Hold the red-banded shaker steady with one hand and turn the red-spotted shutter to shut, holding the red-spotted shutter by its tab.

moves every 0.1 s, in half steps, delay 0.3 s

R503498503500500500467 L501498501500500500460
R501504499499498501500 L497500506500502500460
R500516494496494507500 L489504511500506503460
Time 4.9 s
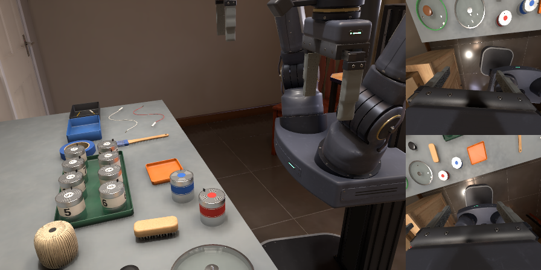C524 R510528448500600500489500599110e557491507 L545546370500600500489500599110e615491404

R498534487492490511500 L472510523500510503500
R497552477488484519500 L455516532501516504460
R495562470483480523500 L445520539503520506460
R497570466482478527500 L440524542503522508460
R497570466482476527500 L438526543503524508461
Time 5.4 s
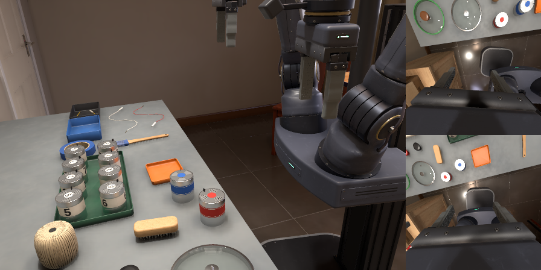C524 R510535444493600495482504598079e559490510 L539549373498600501496499600070e613491402

R495570465481476529500 L438528543502524507500
R492570465479476527500 L438530543502524507500
R494570463481478526500 L440532542503522508500
R494570463482478527500 L443534542503522508500
R495568462482476527500 L444536541503522508500
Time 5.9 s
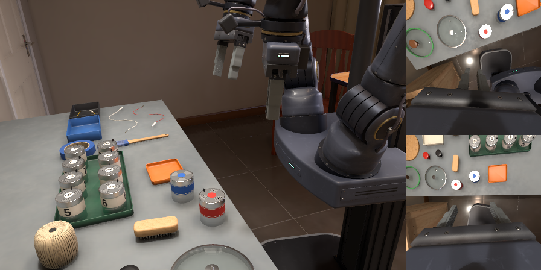C524 R508553435473593476460512591077e563488517 L523556384493600504517497599017e603491397

R494568463482476527500 L445538539503524508500
R494568463481476526500 L447542538503524508500
R494566463481478526500 L452548535500522508500
R495568462481478526500 L454550533500522508500
R497570460482476527500 L457554533503524508500
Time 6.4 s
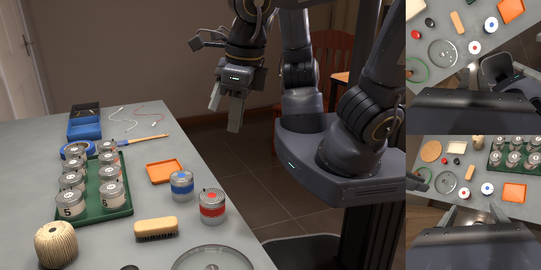C524 R506572425460579455439513578077e562489513 L507566394488599509537497593017e591491393

R495566462482476527500 L461558529503524508500
R495564462482476527500 L468564525503522508500
R492562462481478529500 L473566522502522507500
R488558463482480527500 L480566517502522507500
R487552468483482523500 L487562513502520507500
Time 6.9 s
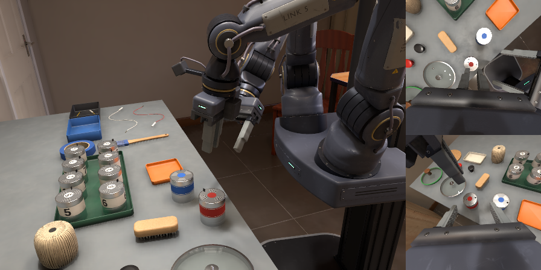C524 R504589414455561434422509561077e571495486 L496582401484598513556498583017e578494390

R490536476486486517500 L496544507503514506500
R495524485492490511500 L500530506501510504500
R498512493496494507500 L501514501
R501504499
hold
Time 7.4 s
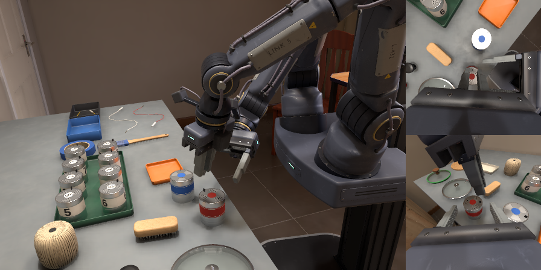C524 R502601407456544421413500549077e570511463 L493596404481597518568500574017e570497387

L501498501
hold
hold
hold
R503498503 L501496504
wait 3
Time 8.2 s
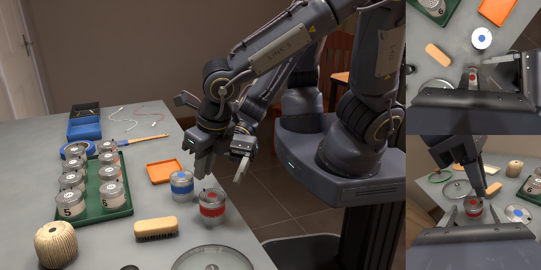C524 R501602406457543421412500548077e570512462 L493596403481597518568500573017e570497387

R497510492 L503502503
R491524483 L503504503
R485540472499500499500 L501510501
R481550468 L501514501
R483548469 L501520501
R487538473499500501492e490546470 L501520501
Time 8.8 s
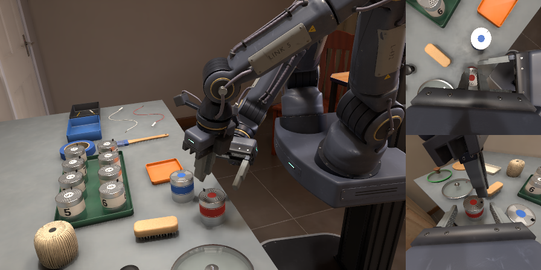C524 R500606403457543421412500548077e568517459 L493597404481597518568500573017e569497386

R491524483e495532479 L501518501
R497514492500500500471e497518489 L503516503
R499506499 L503516503
L501514501
L501510501
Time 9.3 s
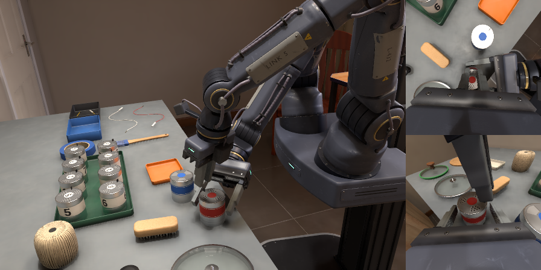C524 R496616396457542420412500548077e564526452 L493602404481597518568500573017e566499386

R501498501 L501508501
hold
L501502501
hold
hold
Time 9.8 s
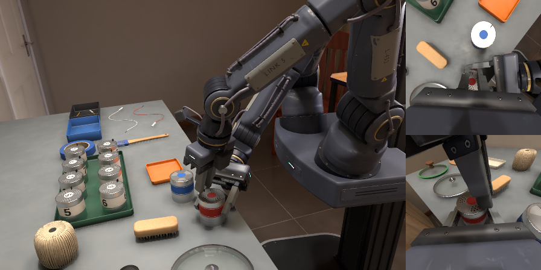C524 R496616396457542420412500548059e564526452 L493606404481597518568500573017e565500385

hold
L501498501499502499483
hold
L501498501500500500500
hold
hold
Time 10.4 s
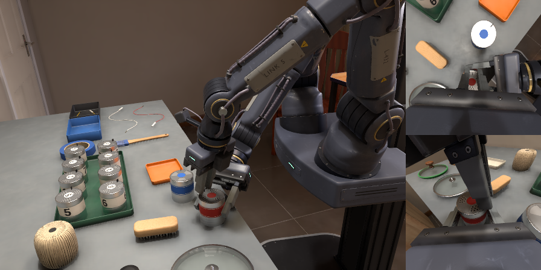C524 R496616396457542420412500548059e564526452 L493606404482597517569500573017e564500385

hold
L501498501500496500500
L500498500500488500500
L497498497500478500500
L496498496500468500500
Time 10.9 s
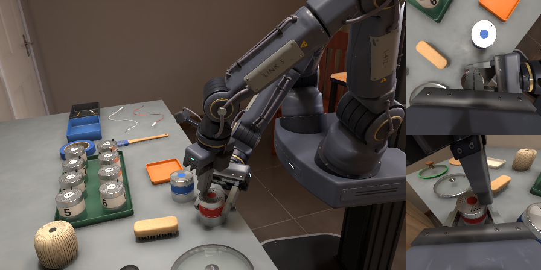C524 R496616396457542420412500548059e564526452 L493606403481597517568500574000e564500385

L496496493499462501500
L496496493499460501500
L496498493500460500500
L498498493500458500500
L498498493499460499500
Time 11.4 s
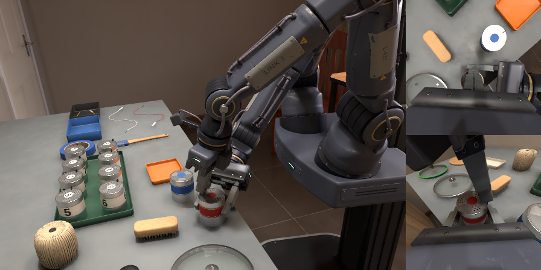C524 R496616396457542420412500548059e564526452 L492606402477597511545500589000e565498388

L498498493499460499500
L500498492500460500500
L501496493499460501500
L501498493499460501500
L501498493500460500500
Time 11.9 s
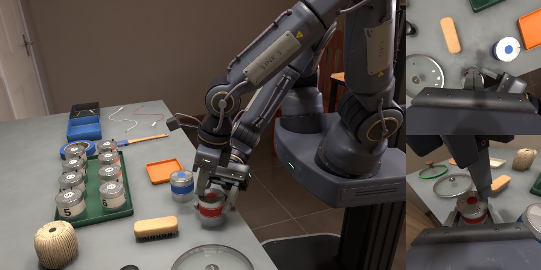C524 R496616396457542420412500548059e564526452 L491606399475597502510500600000e564497393

L503498491500462500500
L503498494499466501500
L504498496499472501500
L503498497500482500500
L503498500500490500500
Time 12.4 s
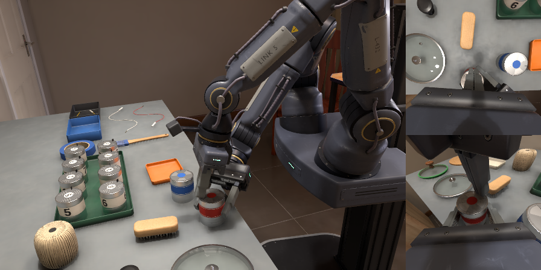C524 R496616396457542420412500548059e564526452 L491606397475597493475500597000e563495398

hold
hold
hold
L501498501500500500514
hold
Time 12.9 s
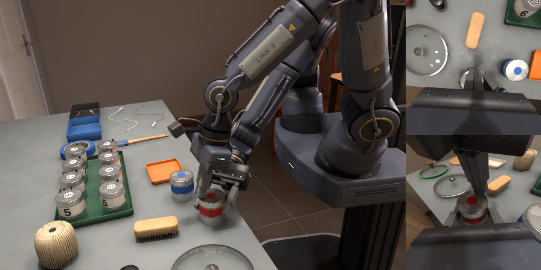C524 R496616396457542420412500547059e564526452 L491606397476597491467500594000e562495399

hold
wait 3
R501498501500500500518 L501496501
L501490501
R503498503 L501480501
R504494507 L501464501
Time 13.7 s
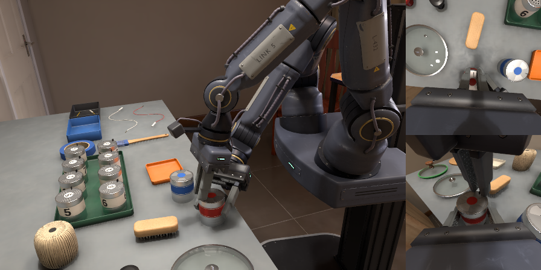C524 R496616396457542420412500548059e564526452 L491606396476597491467500594014e562495399

R509488514 L500448500500500500540
R515474525 L499440496500500500540
R519462535 L497438492500500500540
R523446542 L494438489500500500540
R525434546e526440545 L493440487499500499533
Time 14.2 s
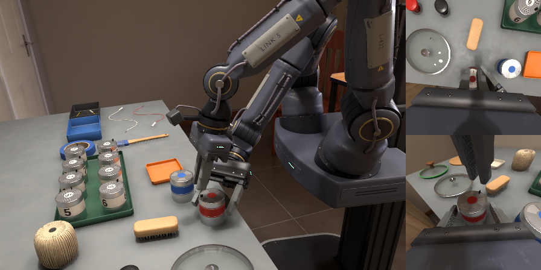C524 R498614399457543420412500548077e565524454 L491596396476597491467500594014e569493398

R525424543e531434555 L493446487
R520426536e526436559 L493456487
R515440525 L494468489
R509460517 L496480493
R506478508 L500490497
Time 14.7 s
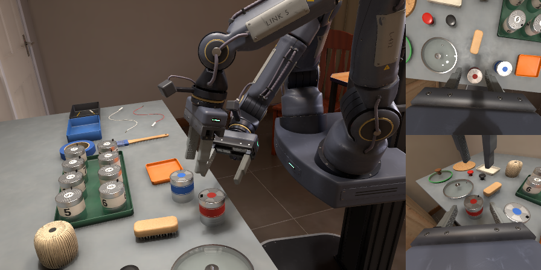C524 R503597409457542420412500548077e572508466 L489582392477597491467501594060e574492397

hold
hold
hold
hold
hold
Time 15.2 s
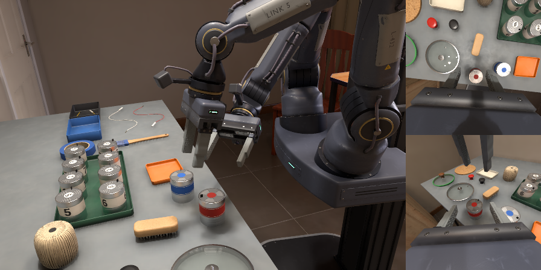C524 R504592411457543420412500548077e573503472 L488579391477597491467501594060e574492397

hold
hold
hold
hold
hold
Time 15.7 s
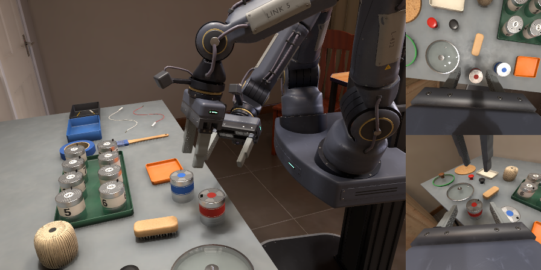C524 R504592411457543420412500548077e573503471 L488579391477597491467501594060e574492397

hold
hold
hold
hold
hold
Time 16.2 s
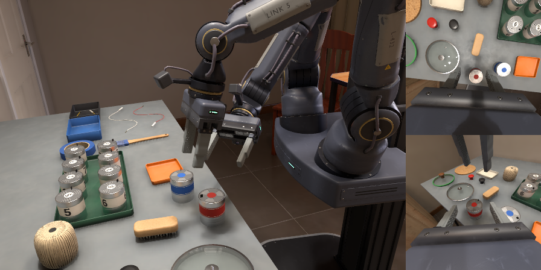C524 R504592411457543420412500548077e573503471 L488579391477597491467501594060e574492397

done
